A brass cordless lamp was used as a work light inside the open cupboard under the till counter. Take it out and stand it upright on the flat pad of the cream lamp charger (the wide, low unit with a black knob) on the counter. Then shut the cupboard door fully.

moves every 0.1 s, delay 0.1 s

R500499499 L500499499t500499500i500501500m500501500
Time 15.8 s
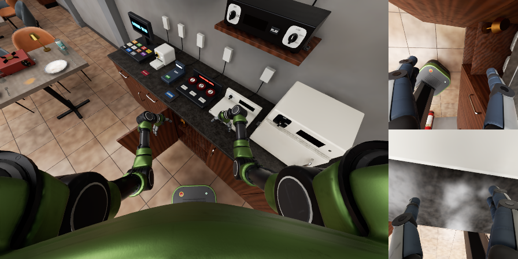C562 R553714377499600504588503453126t500425646i512574647m488574647e563649280 L442714368500600509571494571126t500575645i512426647m488426647e446651266

R498497497501500500500 L500498500501502501500t500491500i500509500m500509500
R496494494503500500500 L501496502503505504500t500488500i500512500m500512500
R493490489505499499500 L502494505504508507500t500489500i500511500m500511500
R490488485507499499500 L503492507506511509500t500489500i500511500m500511500
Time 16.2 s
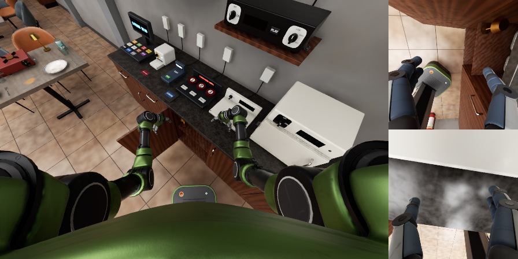C562 R552713376499600506588504454126t500425646i512574647m488574647e563649279 L442714369498599510573495568113t500566646i512436647m488436647e446651266

R488486480509498498500 L503490509507514511500t500489500i500511500m500511500
R486485475511498498500 L503489510508516512500t500489500i500511500m500511500
R485485470513498498500 L503489510509517513500t500499500i500500499m500500499
R483486465514498498500 L503488511509517513500t500490500i500507500m500507500
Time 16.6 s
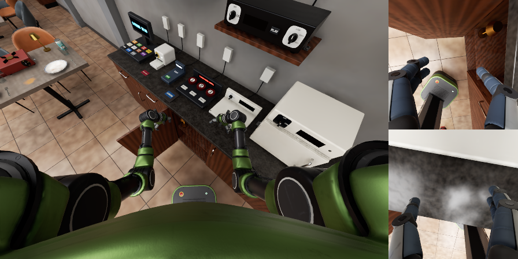C562 R548708370500599516589507456126t500425646i512574647m488574647e561652268 L443711372487597519583500555088t500553646i512448647m488448647e447651266

R483488462514498498500 L504488511509517514500t500497500i500504500m500504500
R484491459514498498500 L504488511509517514500
R485493457513498498500 L504488510509517514500t500493500i500507500m500507500
R486496456512498499500 L504487510508517514500t500482498i500514499m500514499
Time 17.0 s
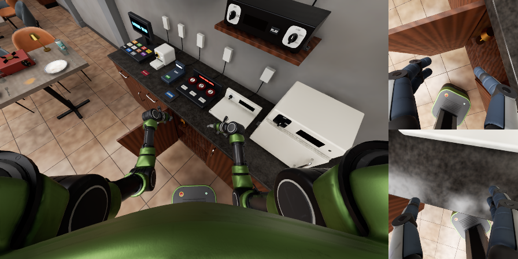C561 R543705358502595532591512460126t500425646i512574647m488574647e561655249 L444707377477592532592510538081t500549646i512452647m488452647e448651266

R487497456510498499500 L504487510508517514500t500501500i500499500m500499500
R488500455509498499500 L504487511508517514500t500506500
R490501455508499499500 L504487511509517514500i500492500m500492500
R491503455507499500500 L504487511509517514500
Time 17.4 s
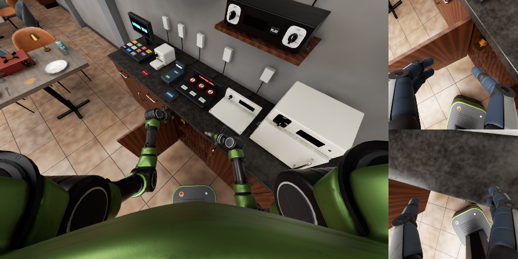C561 R539704341502590544592516464126t500425646i512574647m488574647e563652224 L445702382469583547595525519078t500548646i512453647m488453647e449651266

R493506455506498500500 L504487510508517514500
R494508455505498500500 L504487510508517514500
R495510456504499500500 L505486510508517514500
R496511458503499499500 L505486510508517514500
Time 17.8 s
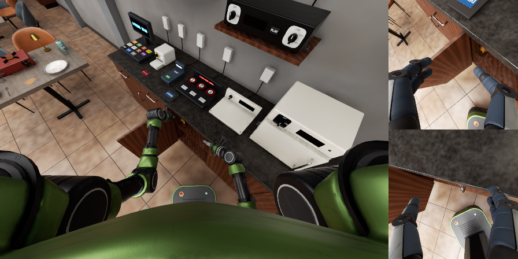C561 R537706329501587549592518466126t500425646i512574647m488574647e566647213 L446698386467574559592538505080t500549646i512452646m488452646e450652266

R497512461503499499500 L505486509508517514500
R498511465 L505486509508517514500
R499511469501499500500 L505487509508516513500
R500509474501499500500 L504487508507514512500
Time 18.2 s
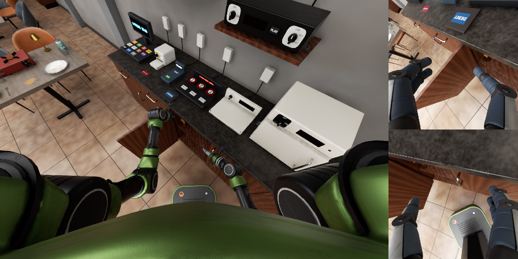C561 R537710316501585552593518467126t500425646i512574647m488574647e572641202 L447693390468563571584553491080t500549646i512452646m488452646e450652265

R500507479 L503489506506512510500
R500506484 L502491505505509508500
R500504489 L501494503503506506500
L501496501502503503500
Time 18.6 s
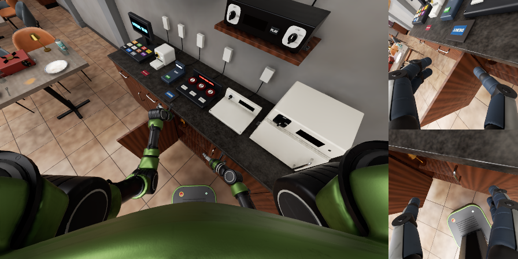C561 R537712310501585553593519468126t500425646i512574647m488574647e576638198 L448690392472554579576563484080t500549646i512452646m488452646e450652265

hold
L500499499
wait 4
R500499498 L500499498
hold
hold
hold
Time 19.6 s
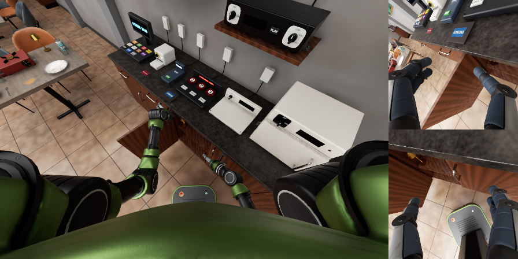C561 R537713309501585553593519468126t500425646i512574647m488574647e577637197 L449689392472553580575564483080t500549646i512452646m488452646e450652265

hold
R499502499 L499501499
R499507499e501507500 L499506499e500507500
R500513499e501513500 L499512499e500514500
R500518499e500520499 L500518499e500521500
R500523499e500524499 L500523499e500524500
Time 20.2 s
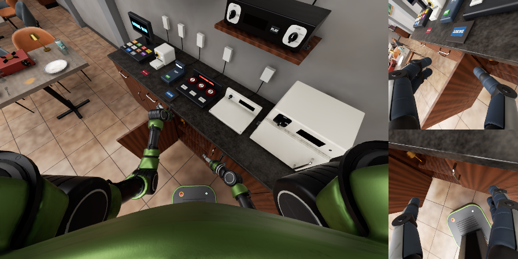C561 R537713309501585553593519468126t500425646i512574647m488574647e577638197 L448690392472553580575564483080t500549646i512452646m488452646e450652265

R500528499e500526500 L500528499e500526500
R500532499e500528501 L500531499e500527500
R500532499e500528501 L500531499e500527500
R500529499e500528501 L500529499e500527500
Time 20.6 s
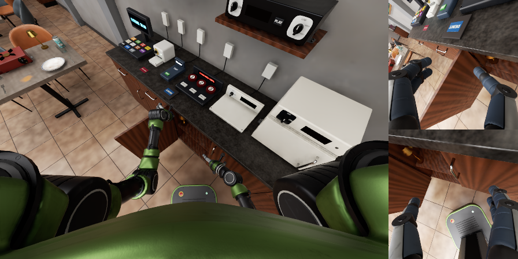C561 R537714309501585553593519468126t500425646i512574647m488574647e577638197 L448690393472553580575564483080t500549646i512452646m488452646e450652265

R500527499e500527500 L500527499e500527500
R500525499e500527499 L500525499e500527500
R500526499e500527500 L500525499e500527500
R500526499e500527500 L500526499e500527500
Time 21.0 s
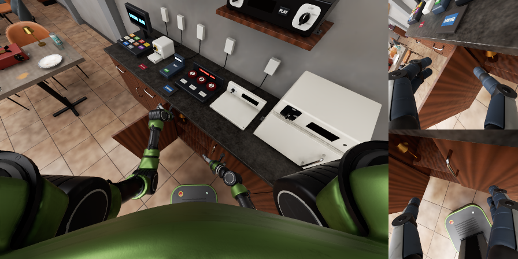C561 R537715309501585553593519468126t500425646i512574647m488574647e577638197 L448691393472553580575564483080t500549646i512452646m488452646e450652264

R500526499e500527500 L500526499e500527500
R500527499e500527500 L500527499e500527500
R500526499e500527500 L500526499e500527500
R500527499e500527500 L500526499e500527500
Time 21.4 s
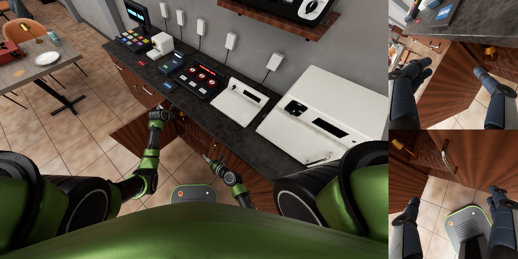C561 R537715309501585553593519468126t500425646i512574647m488574647e577639197 L448691393472553580575564483080t500549646i512452646m488452646e450653265

R500525499e500527500 L500525499e500527500
R500526499e500527500 L500526499e500527500
R500526499e500527500 L500526499e500527500
R500527499e500527500 L500526499e500527500
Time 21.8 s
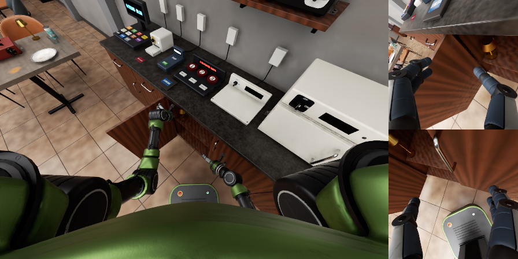C561 R537714309501585553593519468126t500425646i512574647m488574647e577638197 L448691393472553580575564483080t500549646i512452646m488452646e450652265

R500526500e500527500 L500526499e500527500
R500527500e500527500 L500526499e500527500
R500527500e500527500 L500526499e500527500
R500526499e500527500 L500526499e500527500
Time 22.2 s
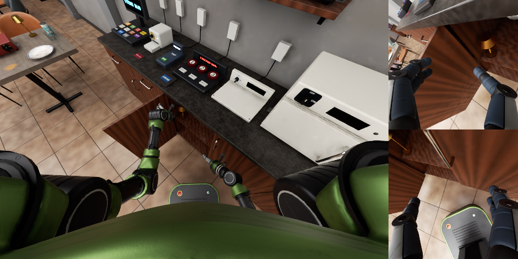C561 R537714309501585553593519468126t500425646i512574647m488574647e577638197 L448691393472553580575564483080t500549646i512452646m488452646e450652265

R500526499e500527500 L500526499e500527500
R500525499e501526499 L499525499e500527500
R500524499e501526499 L499523499e500527500
R500520499e501525498 L500520499e500527500
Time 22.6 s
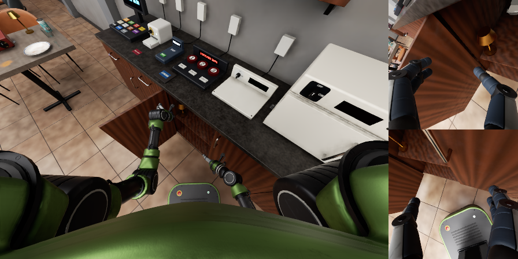C561 R537714309501585553593519468126t500425646i512574647m488574647e577638197 L448691393472553580575564483080t500549646i512452646m488452646e450652265

R500515499e501520498 L500515499e500522500
R500509499e500513499 L500509499e500514500
hold
hold
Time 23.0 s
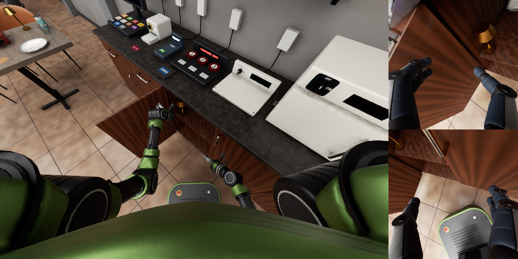C561 R537712309501585553593519468126t500425646i512574647m488574647e577637197 L448689392472553580575564483080t500549646i512452646m488452646e450652264

hold
hold
R500503500 L500502499
R500507500e500507500 L500506499e500506500
R500512499e501513500 L500512499e500513500
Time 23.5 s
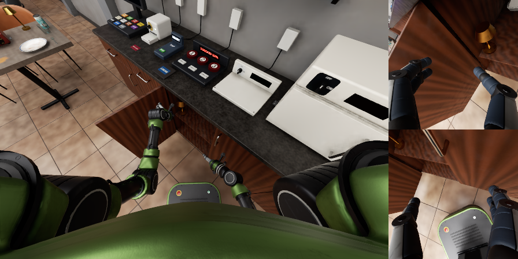C561 R537713309501585553593519468126t500425646i512574647m488574647e577637197 L448689392472553580575564483080t500549646i512452646m488452646e450652265

R499518499e501519499 L500518499e500520500
R500523499e501523500 L500523499e500524500
R500528499e500526501 L500528499e500526500
R500532499e500528501 L500532499e500527500
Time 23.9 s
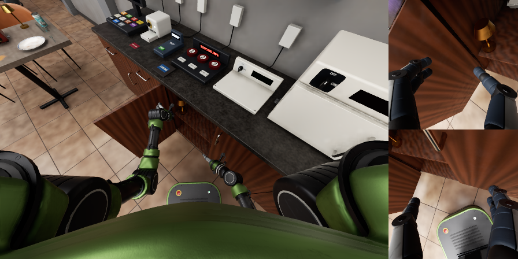C561 R537713309501585553593519468126t500425646i512574647m488574647e577637197 L448689392472553580575564483080t500549646i512452646m488452646e450652265

R500531500e500528501 L500531499e500527500
R500529500e500528501 L500529499e500527500
R500527500e500527500 L500527499e500527500
R500527499e500527500 L500527499e500527500
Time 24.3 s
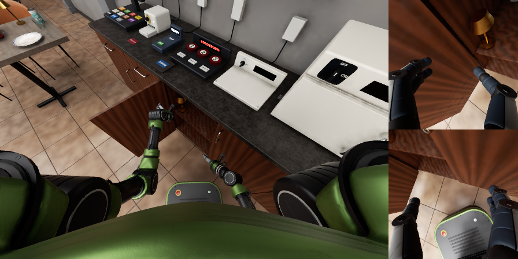C561 R537714309501585553593519468126t500425646i512574647m488574647e577638197 L448691392472553580575564483080t500549646i512452646m488452646e450652264

R500527499e500527500 L500527500e500527500
R500526499e500527500 L500526500e500527501
R500527500e500527500 L500526500e500527500
R500526500e500527500 L500525499e500527500
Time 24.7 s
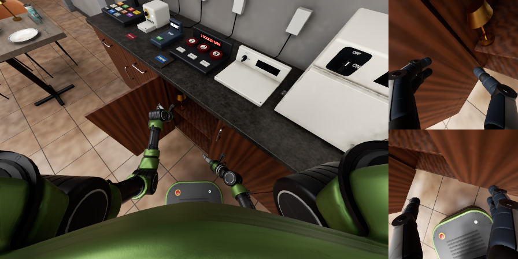C561 R537714309501585553593519468126t500425646i512574647m488574647e577638197 L448691392472553580575564483080t500549646i512452646m488452646e450652265

R500527500e500527500 L500526499e500527500
R500526499e500526499 L500525499e500527500
R500526499e500526500 L500526499e500527500
R500525499e501526499 L500525499e500527500
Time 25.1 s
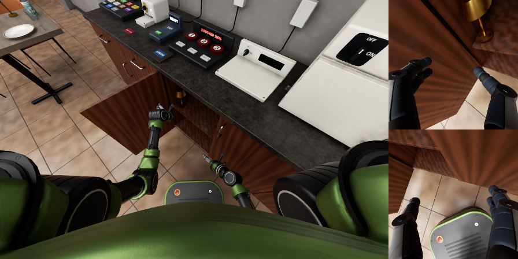C561 R537714309501585553593519468126t500425646i512574647m488574647e577639197 L448691392472553580575564483080t500549646i512452646m488452646e450653265

R500526499e500527500 L500526499e500527500
R500526499e500527500 L500526499e500527500
R500526500e500527500 L500526499e500527500
R500527500e500527500 L500526500e500527500
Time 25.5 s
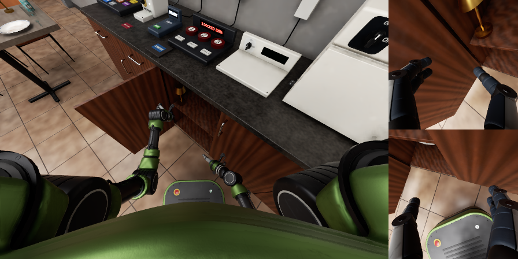C561 R537714309501585553593519468126t500425646i512574647m488574647e577639197 L448691392472553580575564483080t500549646i512452646m488452646e450653264

R500527500e500527500 L500526500e500527500
R500526499e500527500 L500526500e500527500
R500526499e500527500 L500526499e500527500
R500526499e500527500 L500526499e500527500
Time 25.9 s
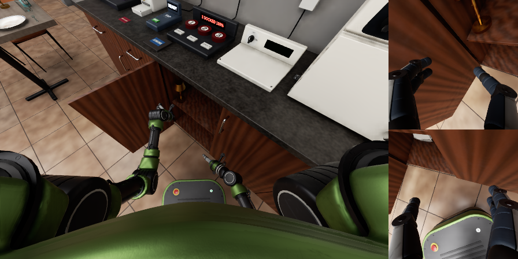C561 R537714309501585553593519468126t500425646i512574647m488574647e577639197 L449691392472553580575564483080t500549646i512452646m488452646e450653265

R500525500e500527500 L500525499e500527500
R500521500e501526499 L500521499e500527500
R500516500e501521498 L499515500e500522500
R500509499e501513498 L499509500e500514501
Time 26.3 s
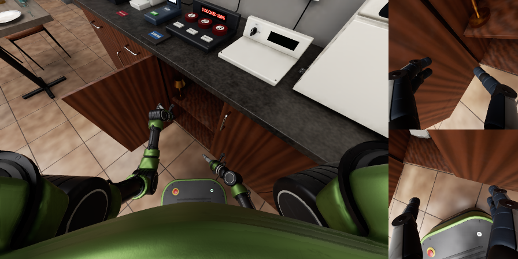C561 R537714309501585553593519468126t500425646i512574647m488574647e577638197 L449690392472553580575564483080t500549646i512452646m488452646e450652265

hold
R500502499 L500501499
hold
hold
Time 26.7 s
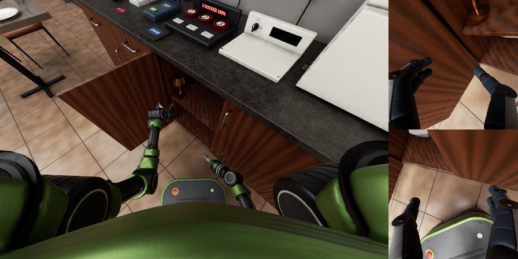C561 R537712309501585553593519468126t500425646i512574647m488574647e577637197 L448689392472553580575564483080t500549646i512452646m488452646e450652265

hold
hold
L502498502500503502500
L504496504500507505500
L507492507499511508500
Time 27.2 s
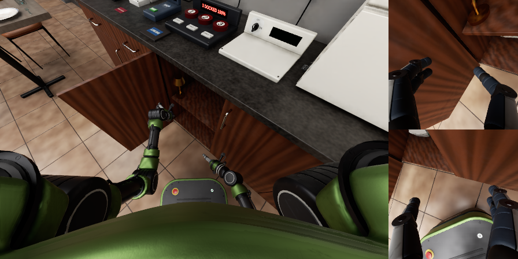C561 R537713309501585553593519468126t500425646i512574647m488574647e577637197 L449689393473553580574565482080t500549646i512452646m488452646e450652265

L509490509499515510500
L510488511500517512500
L510487512501519513500
L511485512503519514500
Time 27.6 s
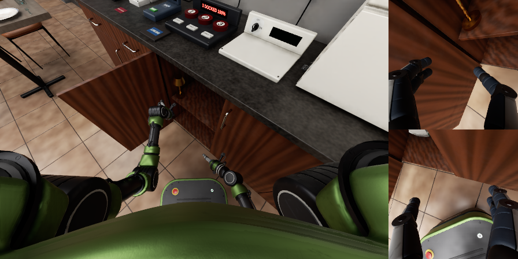C561 R537713309501585553593519468126t500425646i512574647m488574647e577637197 L451686396479551583563572472080t500549646i512452646m488452646e451651268

L511484512504519514500
L511483512506518514500
L510482513508518514500
L510483513510517514500
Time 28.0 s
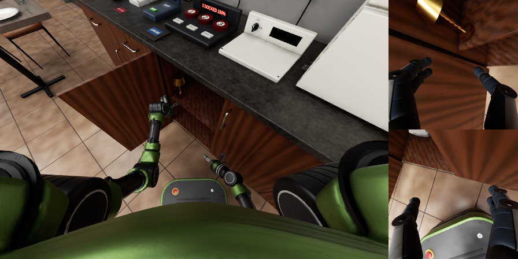C561 R537713309501585553593519468126t500425646i512574647m488574647e577637197 L455681400490546588543582463080t500549646i512452646m488452646e451650272

L510482513511516513500
L510481512513515512500
L510480512514514512500
L509481511515513511500
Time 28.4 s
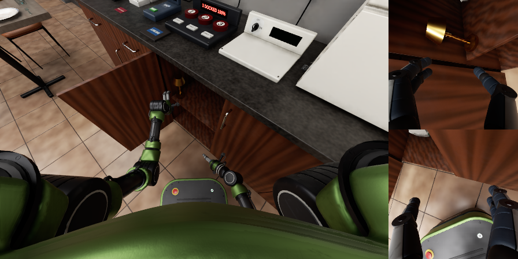C561 R537713309501585553593519468126t500425646i512574647m488574647e577637197 L459674406503533595520592468080t500549646i512452646m488452646e451649273

L508482510515512510500
L508485510514510509500
L508488511512509508500
L508493515510507506500
